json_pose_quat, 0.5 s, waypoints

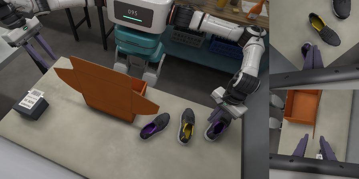R 522 -227 329, 0 34 -94, 100 0 0, 40. L 420 518 160, 10 1 -100, -58 -81 -6, 1. Base. Camera 832 264 835, -52 -17 -83, -37 93 4
{"right": {"position": [0.522, -0.227, 0.329], "rotation": [0.122, -0.697, -0.696, -0.123], "gripper": 0.040}, "left": {"position": [0.420, 0.518, 0.160], "rotation": [0.017, -0.950, 0.307, -0.045], "gripper": 0.001}, "base": [0.000, 0.000, 0.000]}

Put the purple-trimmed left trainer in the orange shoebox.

{"right": {"position": [0.523, -0.228, 0.329]}, "left": {"position": [0.387, 0.595, 0.160], "rotation": [0.001, -0.972, 0.234, -0.002], "gripper": 0.095}}
